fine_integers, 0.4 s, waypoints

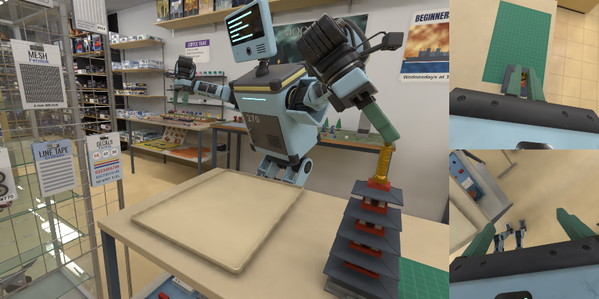R 438 -278 314, 17 0 -98, 0 -100 -1, 110. L 517 720 321, -21 61 -77, 95 32 0, 11. Base. Camera 976 865 386, -58 -78 -25, -81 59 3
43812,-27821,31414,-31249,76,-2731,11000,51656,72036,32082,-14649,-20530,-5349,1092,0,0,0

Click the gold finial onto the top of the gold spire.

43821,-27806,31403,-31252,74,-2727,11000,51439,72270,30960,-14522,-20674,-5227,0,-13,-19,-1
